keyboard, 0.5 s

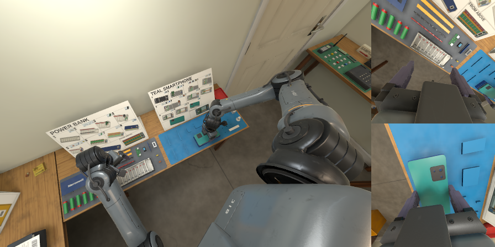R 143 856 299, 0 100 0, -45 0 89, 75. L -317 680 79, 0 100 0, 62 0 79, 94. Base. Head -52 66. Camera 901, 0 91 41, 100 0 0

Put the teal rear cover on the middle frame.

R> d1 f6 s1 z13
